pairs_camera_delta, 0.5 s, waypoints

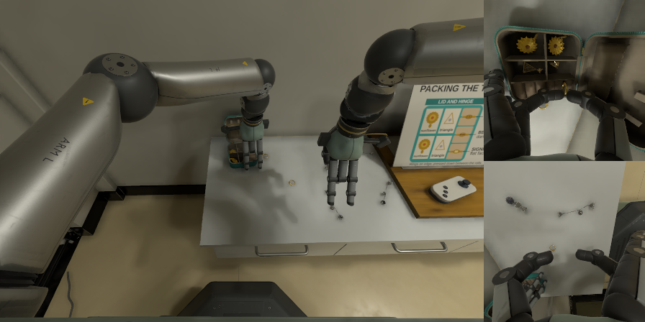R 234 25 560, 0 64 77, 0 77 -64, 32, tips 0 -26 129, 23 101 131, 0 24 131, -23 100 131. L 27 -62 754, -3 43 90, -13 -90 43, 2, tips 0 12 130, 23 -93 137, 0 -8 131, -23 -93 137. Base. Head 0 50. Camera 578, 0 -64 -77

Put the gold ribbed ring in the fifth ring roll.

R: position x=+0 y=+0 z=+0 grip=+1 thumb thumb_x=+0 thumb_y=+0 thumb_z=+0 index index_x=+0 index_y=+2 index_z=-2 middle middle_x=+0 middle_y=+0 middle_z=+0 ring ring_x=+0 ring_y=+3 ring_z=-3 | L: position x=+1 y=-3 z=-9 rotation rx=-0.1 ry=-2.2 rz=-4.1 grip=-2 thumb thumb_x=+0 thumb_y=-5 thumb_z=-1 index index_x=+0 index_y=-10 index_z=-8 middle middle_x=+0 middle_y=+3 middle_z=+0 ring ring_x=+0 ring_y=-10 ring_z=-8 | base forward=+0 left=+0 turn_left=+0.0 | head pan=-0.1 tilt=+0.0
